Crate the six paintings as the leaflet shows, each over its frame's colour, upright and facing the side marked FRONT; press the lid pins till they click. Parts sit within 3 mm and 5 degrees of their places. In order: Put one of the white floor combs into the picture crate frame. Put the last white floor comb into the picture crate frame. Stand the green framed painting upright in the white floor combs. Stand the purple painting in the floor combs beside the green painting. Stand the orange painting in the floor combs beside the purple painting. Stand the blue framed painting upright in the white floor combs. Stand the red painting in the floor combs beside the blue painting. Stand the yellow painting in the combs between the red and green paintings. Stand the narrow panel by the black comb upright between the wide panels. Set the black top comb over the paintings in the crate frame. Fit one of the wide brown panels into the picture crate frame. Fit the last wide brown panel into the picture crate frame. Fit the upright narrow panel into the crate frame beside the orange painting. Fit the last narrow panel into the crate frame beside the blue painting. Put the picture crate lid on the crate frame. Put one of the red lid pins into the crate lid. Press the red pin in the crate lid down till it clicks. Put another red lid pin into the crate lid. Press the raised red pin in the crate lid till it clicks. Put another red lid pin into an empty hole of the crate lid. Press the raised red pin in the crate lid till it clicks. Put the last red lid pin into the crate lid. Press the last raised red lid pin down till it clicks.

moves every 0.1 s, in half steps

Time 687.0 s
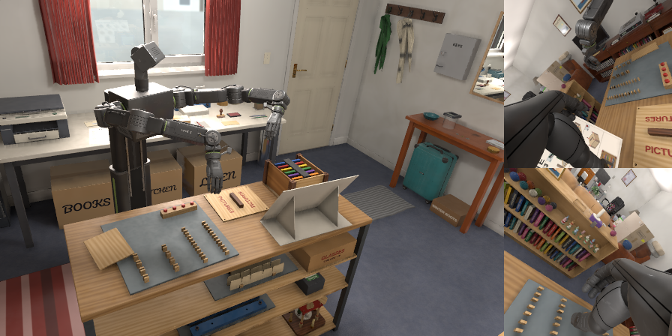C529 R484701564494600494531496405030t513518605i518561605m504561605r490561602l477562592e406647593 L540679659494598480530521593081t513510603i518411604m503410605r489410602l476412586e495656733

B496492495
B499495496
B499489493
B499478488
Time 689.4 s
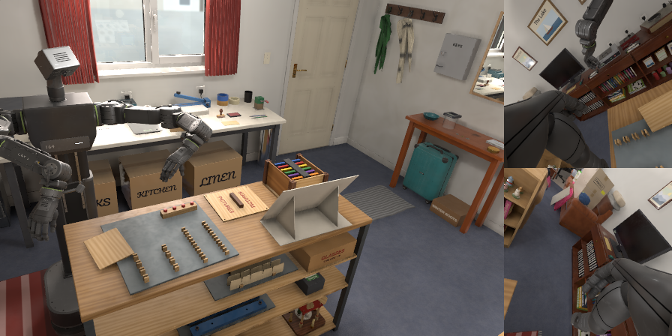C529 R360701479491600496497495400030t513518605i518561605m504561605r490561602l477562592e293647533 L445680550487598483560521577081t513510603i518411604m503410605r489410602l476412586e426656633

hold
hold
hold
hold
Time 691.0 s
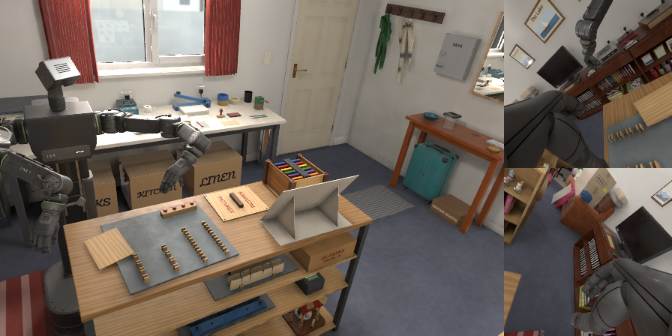C529 R359714479491600496497496400030t513518605i518561605m504561605r490561602l477562592e293659533 L445693549487598483560521577081t513510603i518411604m503410605r489410602l476412586e426667634

R497542502e505550504 L495542503e495548489
R497526502
L496512501
hold
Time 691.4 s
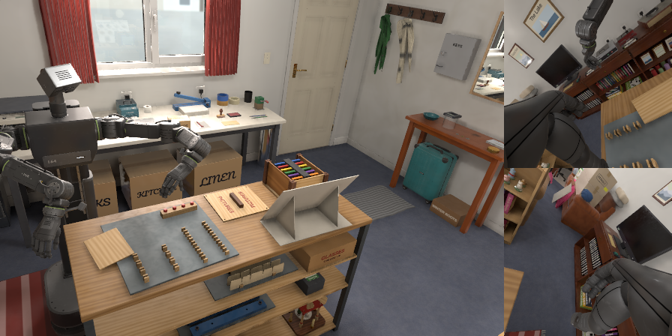C529 R359718479492600496497496400030t513518605i518561605m504561605r490561602l477562592e293665533 L444697549487598484560521577081t513510603i518411604m503410605r489410602l476412586e426673633

hold
hold
R498506508500492500500t500495500i500506500m500505500r500506500l500506500
R503508515503486501500t500489500i500511500m500511500r500511500l500511500
R508512526506476501500t500486500i500514500m500514500r500514500l501511499
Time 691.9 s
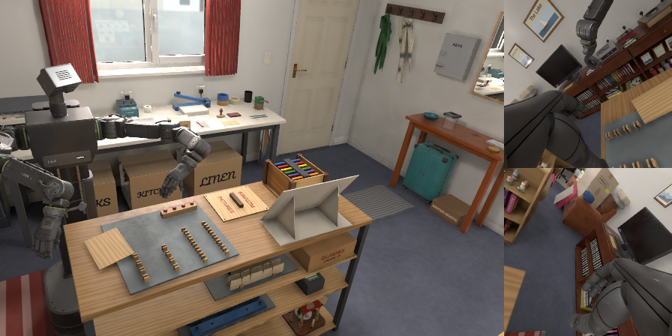C529 R360719480491600496500496400039t513514605i518566605m504565605r490566602l477568592e292665533 L445698549487598484560521577081t513510603i518411604m503410605r489410602l476412586e426673633

R510516534506468501500
R513518542506460501500l500503499
R515520545507456500500l500502500
R516520547508454502500
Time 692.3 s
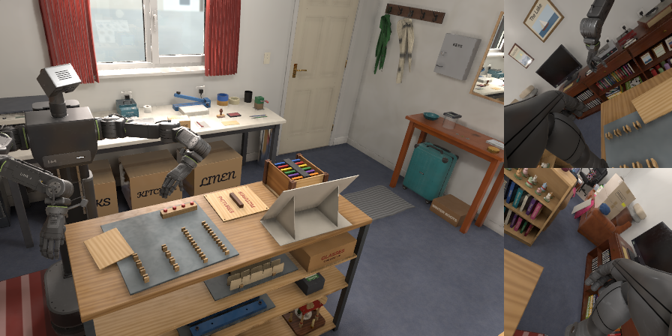C529 R362721485491600497519499402059t513504605i518575605m504575605r489576602l477576591e289664532 L444698549487598483560521577081t513510603i518411604m503410605r489410602l476412586e426673633

R517522548508452502500l500501500
R517522548508450502500l500501500
R518522550508450502500e487504494
R518522550508450502500
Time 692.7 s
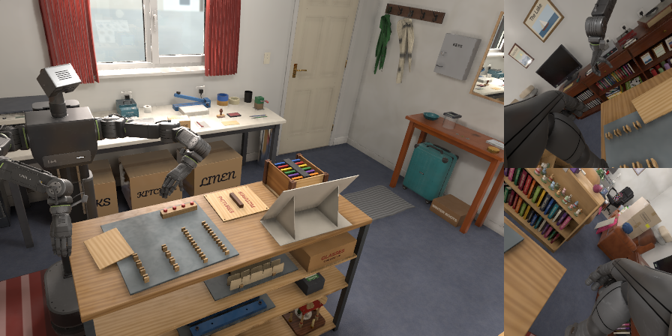C529 R365725493490600499545504411060t513503605i518575605m504575605r489576602l477577591e285666530 L444698549487598483560521577081t513510603i518411604m503410605r489410602l476412586e426673633

R518522550508450502500
R518522550508452502500
R517522548508452502500
R518522550508452502500
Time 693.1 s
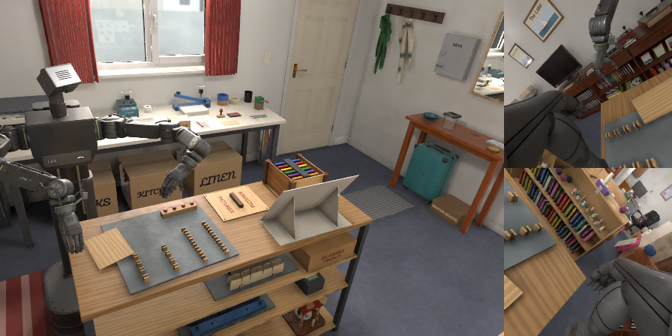C529 R369728501489599501567508426060t513503605i518575605m504575605r489576602l477577591e284668529 L444698549487598483560521577081t513510603i518411604m503410605r489410602l476412586e426673633

R519522552508452502500
R521522553508452502500
R520522556507452500500e512516500
R522520560506452501500
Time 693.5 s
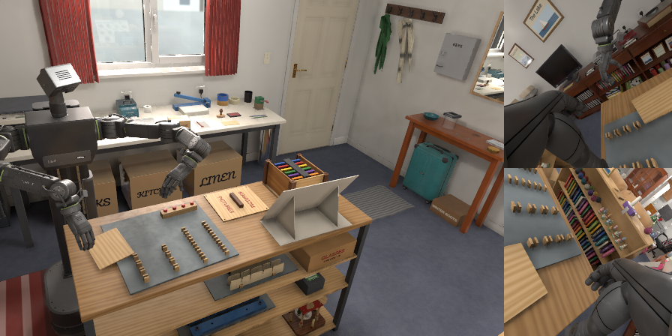C529 R373731509487599502584512447060t513503605i518575605m504575605r489576602l477577591e285671529 L444698549487598484560521577081t513510603i518411604m503410605r489410602l476412586e426673633

R522520562504452499500
R522520562504450499500
R522522562504450499500
R524522563504450499500
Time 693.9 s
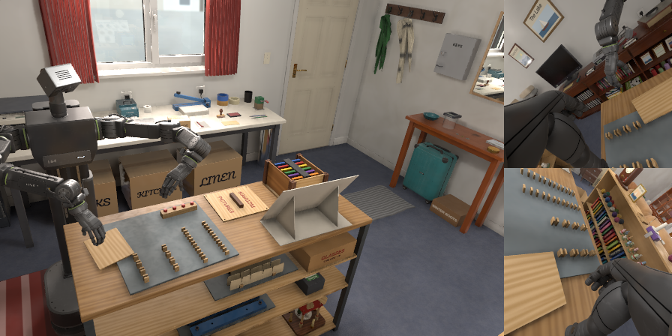C529 R377734519486599500595513472060t513503605i518575605m504575605r489576602l477577591e287674529 L444698549487598483560521577081t513510603i518411604m503410605r489410602l476412586e426673633

R524522563504450499500
R523520561504452499500
R522520560506452501500
R520520556506452501500
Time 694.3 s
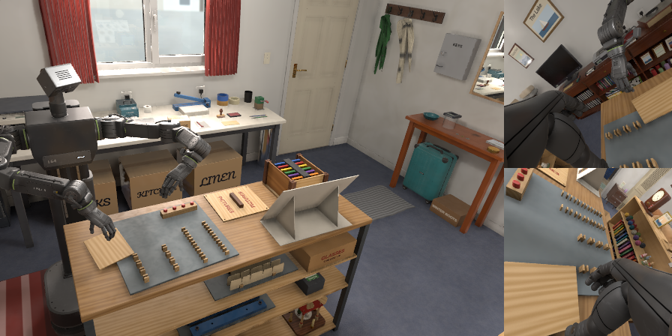C529 R381738528486599499599514499060t513503605i518575605m504575605r489576602l477577591e290679530 L444698549487598484560521577081t513510603i518411604m503410605r489410602l476412586e426673633

R519520555506452501500e534526516
R517518551504450502500
R516518550505450504500
R516518547505450504500
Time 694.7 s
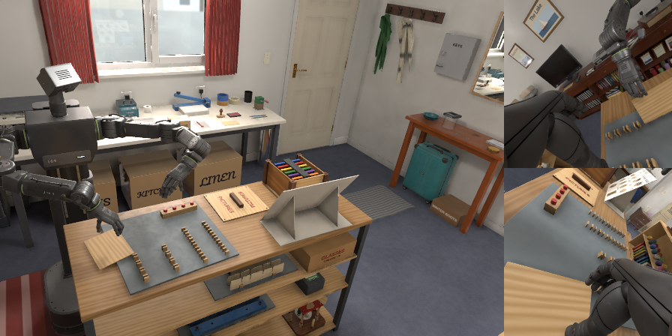C529 R384741536485599497595515526060t513503605i518575605m504575605r489576602l477577591e296684532 L444698549487598483560521577081t513510603i518411604m503410605r489410602l476412586e426673633

R516520547505452504500
R515522545505454504500
R513526542503456505500
R511530536502462503500
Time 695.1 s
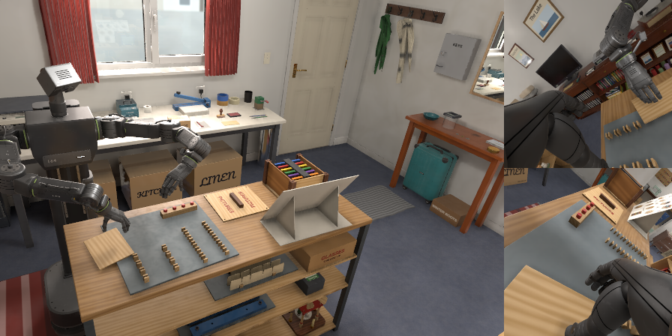C529 R387744543483598496585517550060t513503605i518575605m504575605r489576602l477577591e303689536 L444698549487598484560521577081t513510603i518411604m503410605r489410602l476412586e426673633

R509534528502470503500
R504536521501480502500
R500536512
R499526506500494500500
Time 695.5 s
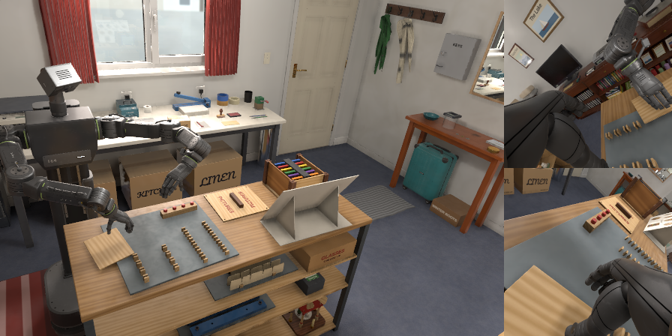C529 R389749547482598495577518561060t513503605i518575605m504575605r489576602l477577591e307693540 L445698549487598483560521577081t513510603i518411604m503410605r489410602l476412586e426673633

R498516504
hold
hold
hold
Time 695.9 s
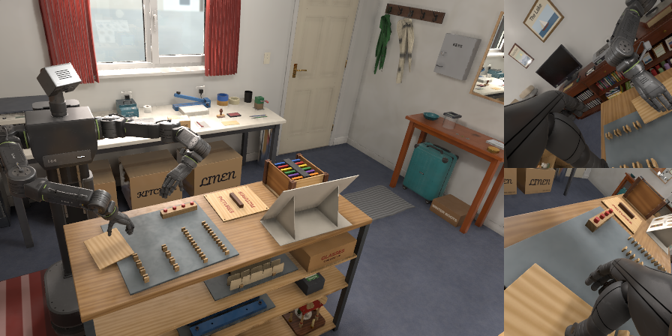C529 R389751547482598494576517562060t513503605i518575605m504575605r489576602l477577591e308694541 L444698549487598483560521577081t513510603i518411604m503410605r489410602l476412586e426673633

R497516499
R499530498
R499542498
R499546498
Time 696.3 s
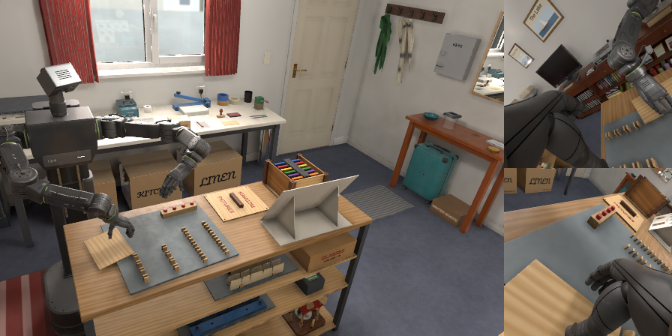C529 R389756547482598494576518562060t513503605i518575605m504575605r489576602l477577591e308696541 L444698549487598483560521577081t513510603i518411604m503410605r489410602l476412586e426673633

R497542499
R496536501
R493524497
R488514493500502500500
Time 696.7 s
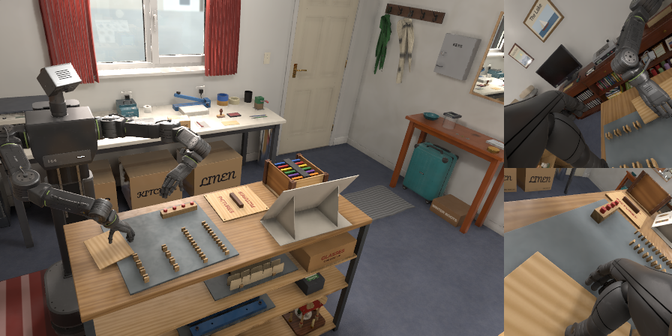C529 R389761546482598494576517562060t513503605i518575605m504575605r489576602l477577591e309700543 L444698549487598483560521577081t513510603i518411604m503410605r489410602l476412586e426673633

R481508486500506500500
R475504480500512500500
R472504475500516500500
R470504472500518500500
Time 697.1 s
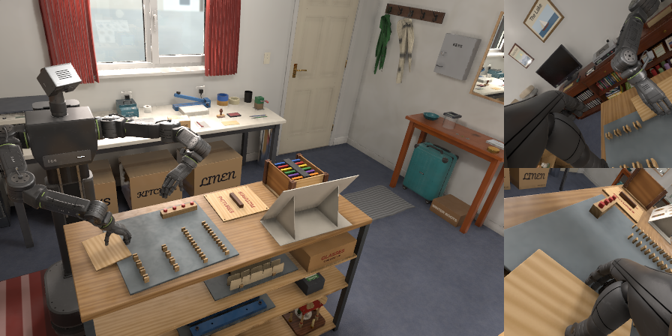C529 R386762543482598496580518557060t513503605i518576605m504576605r489576602l477577591e305700540 L444698549487598483560521577081t513510603i518411604m503410605r489410602l476412586e426673633

R469504470500518500500
R468504473500520500500
R466504474500520500500
R465502475500520500500
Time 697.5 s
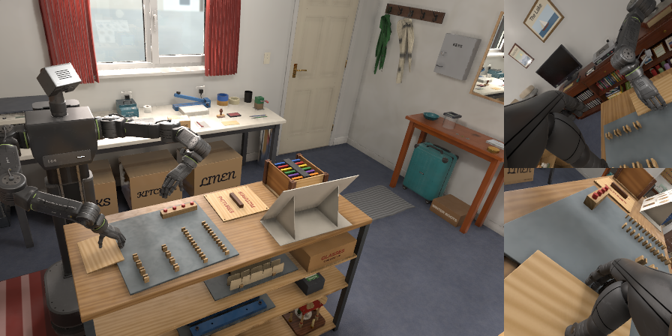C529 R381762539481598498586518548060t513503605i518576605m504576605r489576602l477577591e299700536 L444698549487598483560521577081t513510603i518411604m503410605r489410602l476412586e426673633

R469502478500518500500
R472502483500516500500
R481502489
hold
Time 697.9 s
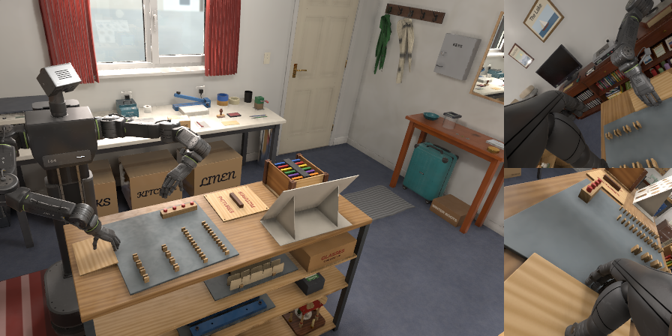C529 R377762536481598499589518541060t513503605i518576605m504576605r489576602l477577591e294700533 L444698549487598483560521577081t513510603i518411604m503410605r489410602l476412586e426673633

hold
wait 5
R498500501
hold
hold
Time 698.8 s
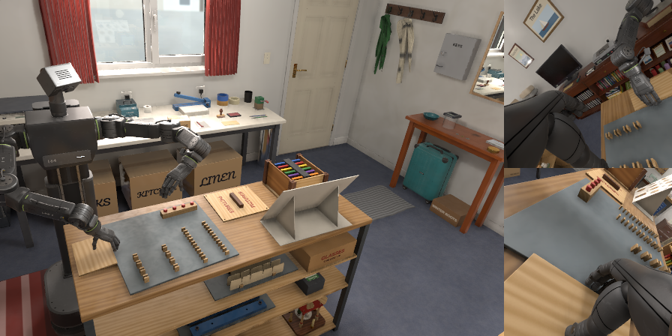C529 R377762536481598499589518541060t513503605i518576605m504576605r489576602l477577591e294699533 L444698549487598483560521577081t513510603i518411604m503410605r489410602l476412586e426673633

R507500488499488498500
R518500476499478498500
R527500461499478498500
R530500451
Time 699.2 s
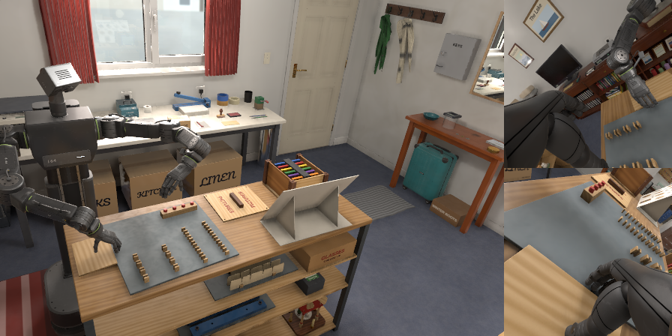C529 R381762531482598497585517549060t513503605i518576605m504576605r489576602l477577591e298700536 L444698549487598483560521577081t513510603i518411604m503410605r489410602l476412586e426673633

R524500453
R514500460
R500502471500504500500
R491502479500508500500
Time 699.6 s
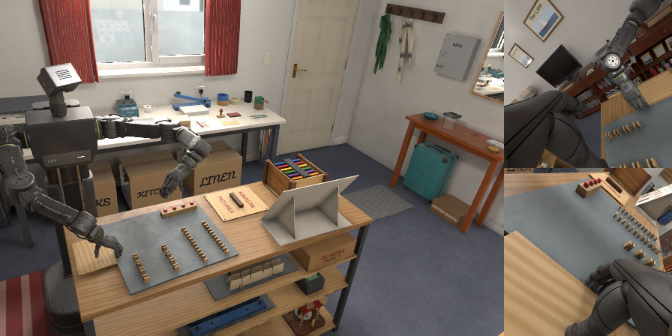C529 R383762525482598497585517550060t513503605i518576605m504576605r489576602l477577591e306701541 L445698549487598483560521577081t513510603i518411604m503410605r489410602l476412586e426673633

R485502484500510500500
R482502488499510498500
R483504489499510498500
R486504493500508500500
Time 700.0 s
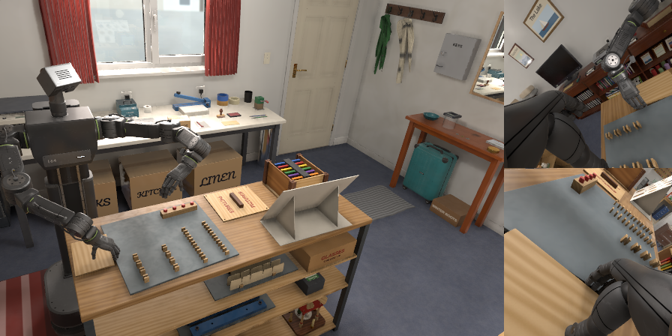C529 R381762523482598498588517545060t513503605i518576605m504576605r489576602l477577591e303701539 L444698549487598483560521577081t513510603i518411604m503410605r489410602l476412586e426673633

R486508493500508500500
R483510492500510500500
R483512492
R483510492500508500500
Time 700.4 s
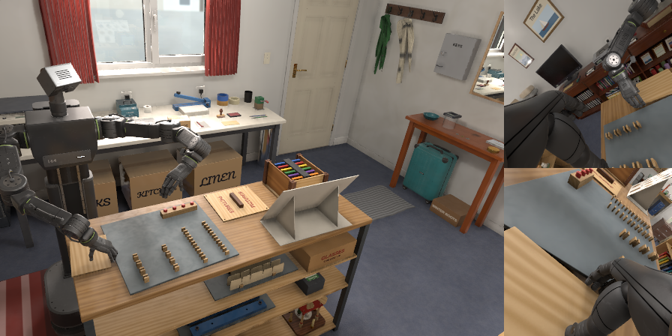C529 R379764522482598499590517541060t513503605i518576605m504576605r489576602l477577591e300702537 L444698549487598483560521577081t513510603i518411604m503410605r489410602l476412586e426673633

R482506490500510500500
R478504488500514500500
R474502486500516500500
R471500485500516500500
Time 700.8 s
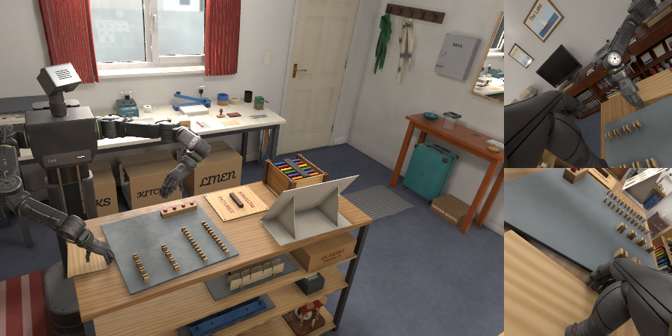C529 R376764519482598500592517534060t513503605i518576605m504576605r489576602l477577591e296702535 L445698549487598483560521577081t513510603i518411604m503410605r489410602l476412586e426673633

R471500485500516500500e466488481
R471500485500516500500
R470500486500516500500
R471500488500516500500
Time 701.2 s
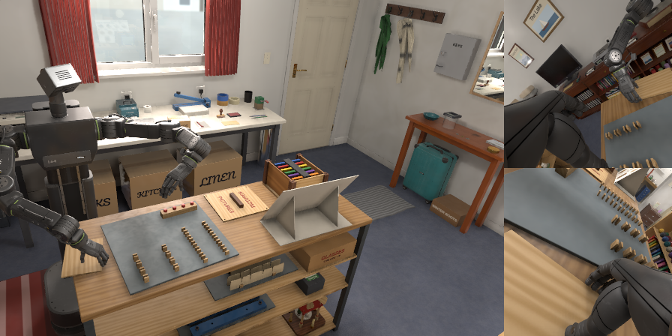C529 R372764517482598502595517526060t513503605i518576605m504576605r489576602l477577591e291701532 L445698549487598483560521577081t513510603i518411604m503410605r489410602l476412586e426673633

R477502491500512500500
hold
hold
Rm500499500
hold
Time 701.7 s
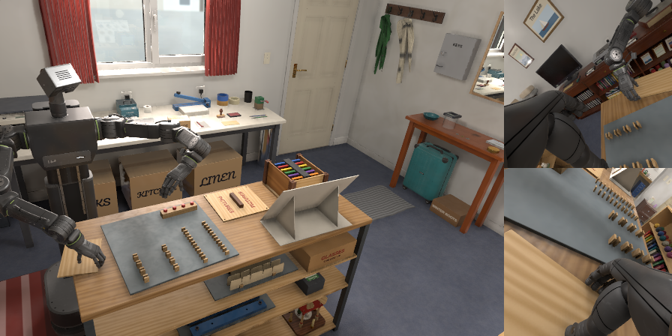C529 R370764516482598503596517522060t513503605i518576605m504576605r489576602l477577591e288701531 L445698549487598483560521577081t513510603i518411604m503410605r489410602l476412586e426673633

R497500502
Rm499499500
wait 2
R498492501m501500500
R496482501501500497500
